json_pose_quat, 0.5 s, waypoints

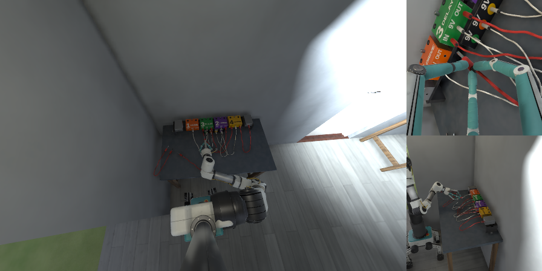R 523 -100 130, 81 -6 -59, -59 5 -81, 9, tips 0 -18 200, 8 0 197, -7 0 196. Base. Camera 39 -15 1189, 47 -7 -88, -15 -99 0
{"arm": {"position": [0.523, -0.100, 0.130], "rotation": [0.310, -0.606, 0.653, -0.332], "gripper": 0.009, "thumb": [0.000, -0.018, 0.200], "index": [0.008, 0.000, 0.197], "middle": [-0.007, 0.000, 0.196]}, "base": [0.000, 0.000, 0.000]}

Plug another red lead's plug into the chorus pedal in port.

{"arm": {"position": [0.581, -0.221, 0.122], "rotation": [0.310, -0.606, 0.651, -0.336], "gripper": 0.011, "index": [-0.008, -0.001, 0.191], "middle": [0.009, -0.002, 0.191]}}
